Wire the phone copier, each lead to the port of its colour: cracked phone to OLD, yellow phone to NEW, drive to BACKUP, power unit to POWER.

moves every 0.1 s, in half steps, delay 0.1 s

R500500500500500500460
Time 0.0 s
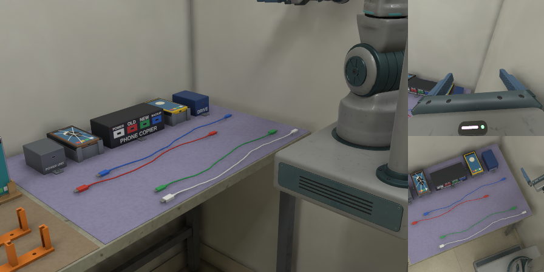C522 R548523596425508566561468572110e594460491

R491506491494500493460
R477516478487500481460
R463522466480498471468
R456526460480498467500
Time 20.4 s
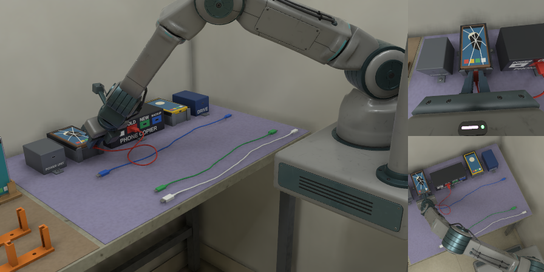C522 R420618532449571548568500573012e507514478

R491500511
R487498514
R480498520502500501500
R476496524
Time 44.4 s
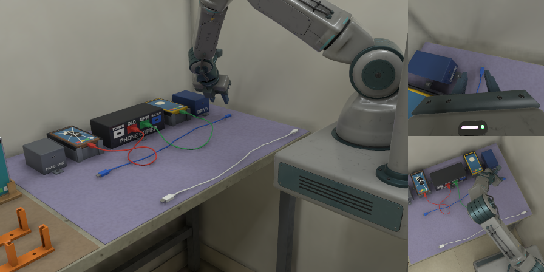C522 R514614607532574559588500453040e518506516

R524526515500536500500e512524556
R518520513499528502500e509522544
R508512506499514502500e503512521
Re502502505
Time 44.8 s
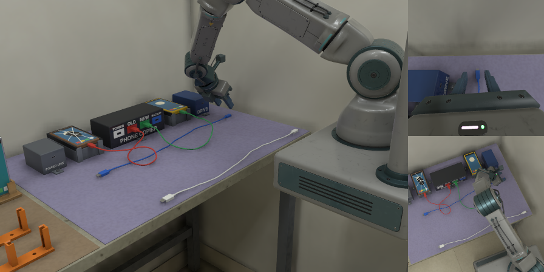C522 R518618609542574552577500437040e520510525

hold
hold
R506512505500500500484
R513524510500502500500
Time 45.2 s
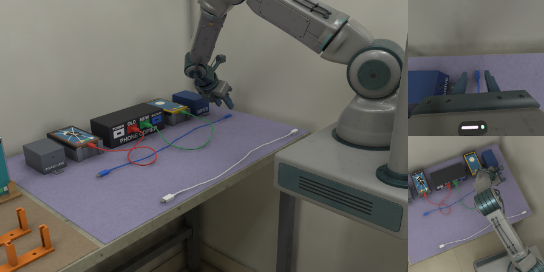C522 R518619610542574552577500437038e520511525

R513532510
R510532507500502500500
R505528502
R502522501
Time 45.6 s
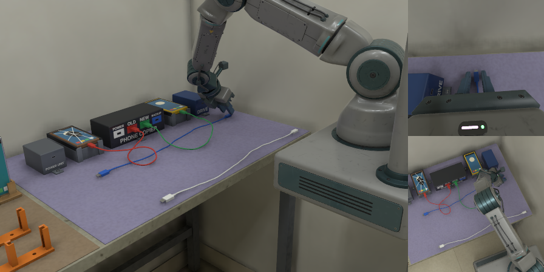C522 R520625611543574551576500436024e519515528

R500514500
R500508500
hold
R500502500500500500476
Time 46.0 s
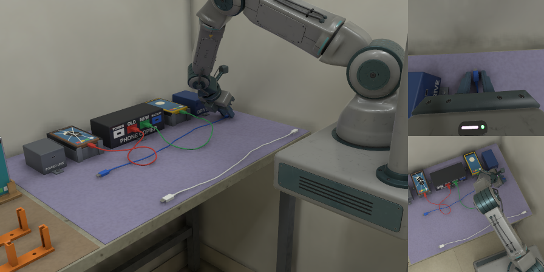C522 R520627611543574551576500436024e518517528

hold
hold
hold
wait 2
R494488504499498502500
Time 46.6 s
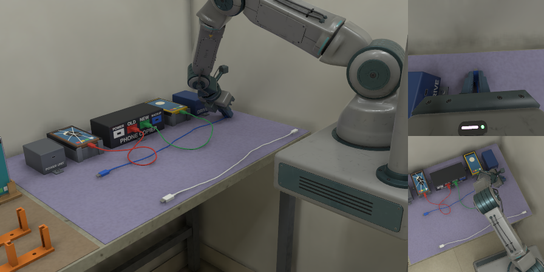C522 R520627611543574551576500436012e518517528

R488476503497494503500
R488472501493484506500
R492478499488472508500
R495484498488466508500
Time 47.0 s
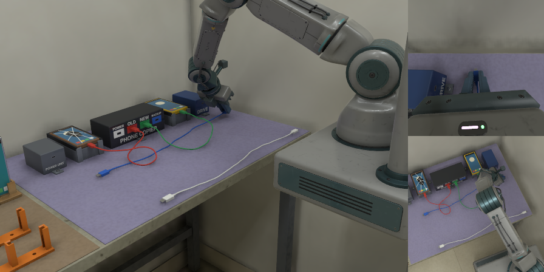C522 R518622611532579552585500447012e523510529

R494486499490464507500
R490488498491462505500
R489488500495462502500
R491490500497464501500
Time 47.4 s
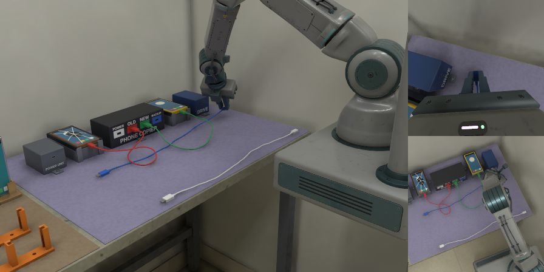C522 R516620611517583554595500469012e528502529

R489492500497462501500
R487492501500462500500
R488494501500462500500
R485494500500462500500
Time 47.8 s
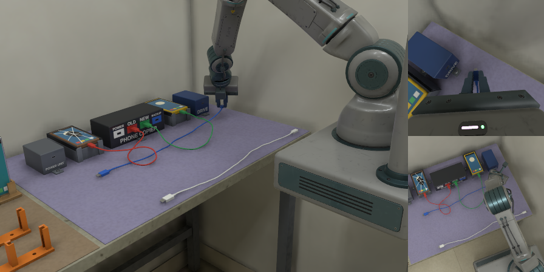C522 R514618611500583555600500500012e529500527

R487494501500462500500
R487496501500462500500
R487498501500462500500
R486498502502462501500
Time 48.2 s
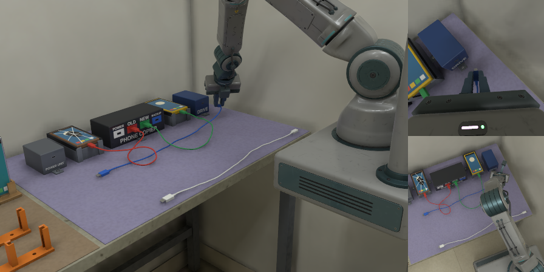C522 R511618611486583553597500525012e526501524

R486496502502462501500e485514493
R486496502504464502500e491512500
R488498503505464502500
R487500505506462505500
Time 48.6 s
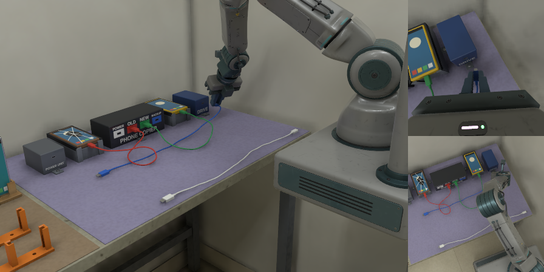C522 R508617612471582550586500550012e523504523

R487500505510464507500
R490502508513466510500
R488502508512470512500
R486502511507480508500
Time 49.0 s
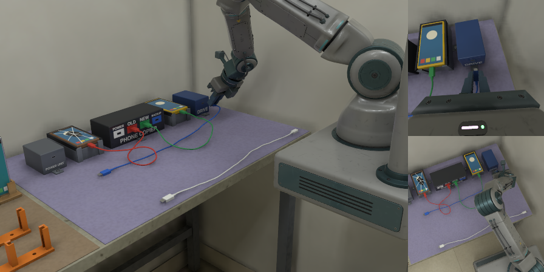C522 R505617613454576546571500570012e521509526

R483502514
R487502509
hold
hold
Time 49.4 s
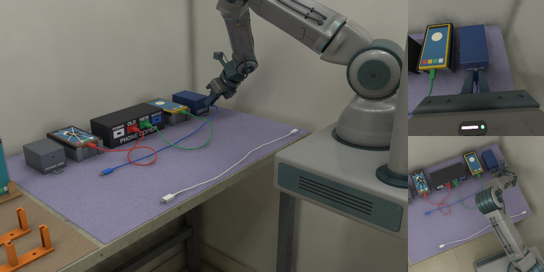C522 R503618615451575546569500573012e521511527

R500498500
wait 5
R497502503
R491502505501498498500
R490502507
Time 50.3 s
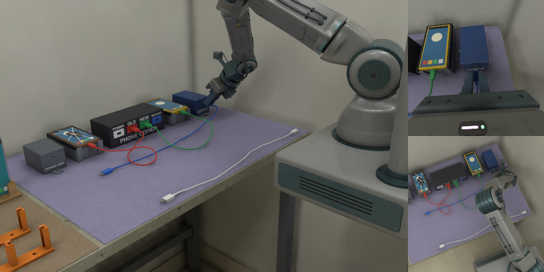C522 R501618616452575545568499573012e521511527

R493500506
R495500506
R492500507
R490500508500500500500
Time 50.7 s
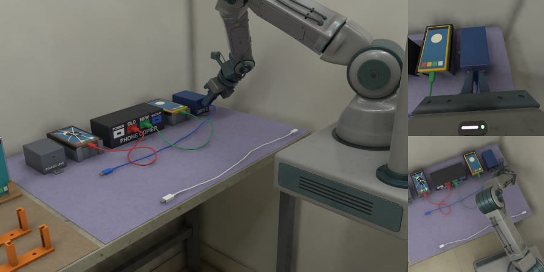C522 R501618617452575545568499573012e521512528

R485498513
R478498519
R475498526
R477498522
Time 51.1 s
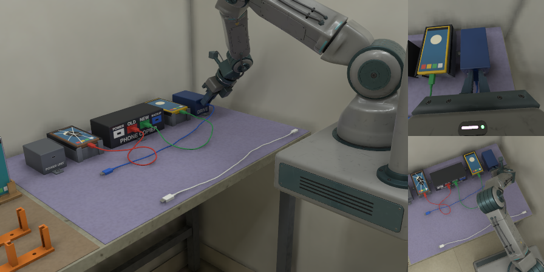C522 R499618618453577544568499573012e522512529

hold
R486498516e491510496
R495498506
R499498502
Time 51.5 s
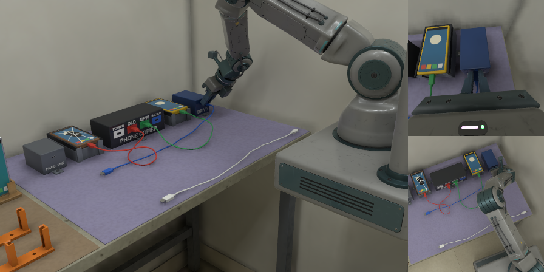C522 R499618618453576544568499573012e521512528

R503500497
hold
hold
R503498497500500500516
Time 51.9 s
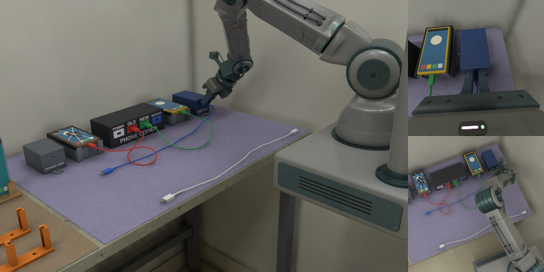C522 R499618618452575546568499573012e520512528

hold
hold
hold
R501498498
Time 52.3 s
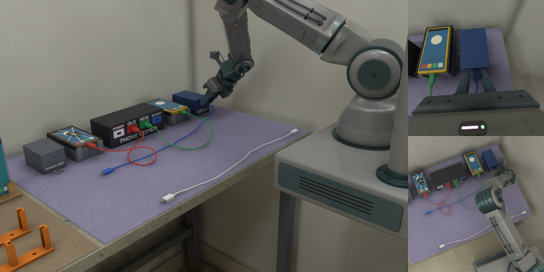C522 R500618617452575546568499573028e521512528

R508482493
R515460482500498500500
R511446461500486500500
R500446441500474500500
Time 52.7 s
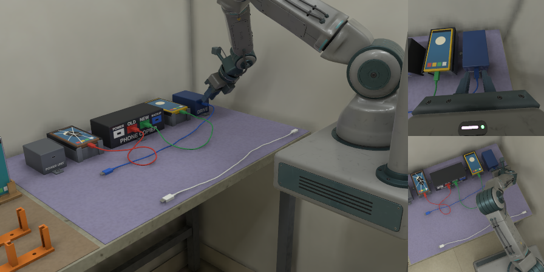C522 R502611613450575544565499576028e524505525

R477464426500466500500e511460466
R453486415500462500512e498478466
R441500412498460499500e493488468
R439502411498462499500e494490471
